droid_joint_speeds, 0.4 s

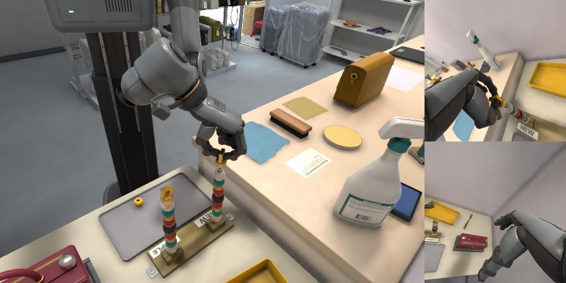R joints 77 64 -36 101 -109 98 -134, 549 -130 551, 0 0 -100, 100 0 0, 96, tips 17 -13 122, 29 106 123, 6 107 125, -18 107 121. L joints 26 5 -18 90 -29 -114 85, 578 236 241, 3 5 -100, -26 -96 -6, 0, tips 17 -34 107, 24 -53 109, 6 -45 64, -14 -43 56. Torso joints 793. Base. Camera 977 97 606, -76 22 -61, 24 97 4

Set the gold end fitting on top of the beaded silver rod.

[0.00, 0.00, 0.00, 0.00, 0.00, 0.00, 0.00, 0.00, 0.000, 0.000, 0.000, 0.000, 0.000, 0.000, 0.000, 0.000, 0.000, 0.000, 0.000, 0.000, -0.01, -0.01, 0.00, -0.04, 0.00, 0.05, 0.03, 1.00, 0.000, 0.000, 0.000, 0.000, 0.000, 0.000, 0.000, 0.000, 0.000, 0.000, 0.000, 0.000, 0.000, 0.000, 0.000, 0.000]
